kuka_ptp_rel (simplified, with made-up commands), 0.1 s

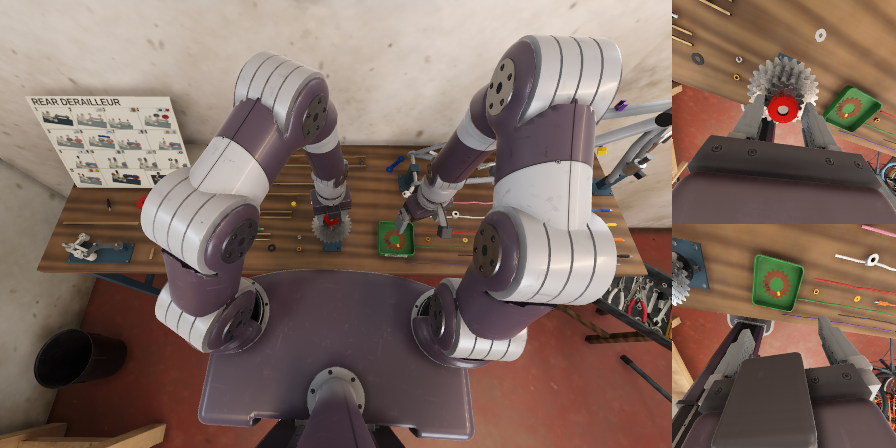R joints 1 16 38 117 0 10 -24, 334 -192 976, 0 0 -100, 39 -92 0, 93. L joints -28 29 36 102 1 13 -138, 354 34 936, 0 0 -100, 26 -97 0, 53. Torso joints 818. Base. Camera 2 2 1671, 41 2 -91, 5 -100 0

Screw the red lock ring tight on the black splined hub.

L: PTP_REL {A1 -0.08, A2 0.24, A3 -0.09, A4 -0.10, A5 0.10, A6 0.00, A7 12.97}
